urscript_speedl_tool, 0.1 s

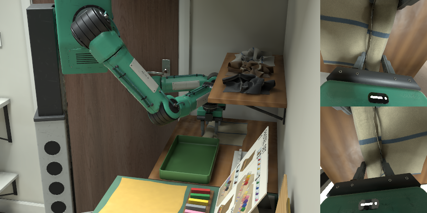R 217 814 1804, 0 100 0, 97 0 -24, 48. L 252 812 1932, 0 100 -1, -97 1 23, 49. Base. Camera 1629, 0 35 94, 100 1 0

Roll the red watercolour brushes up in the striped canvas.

speedl(in_tool([0.007, -0.002, -0.005, 0.00, 0.00, 0.00]), a=5) # right
rq_move(150) # right
speedl(in_tool([-0.008, 0.000, -0.002, 0.00, 0.00, 0.00]), a=5) # left
rq_move(148) # left
set_base([0.000, 0.000, 0.00])
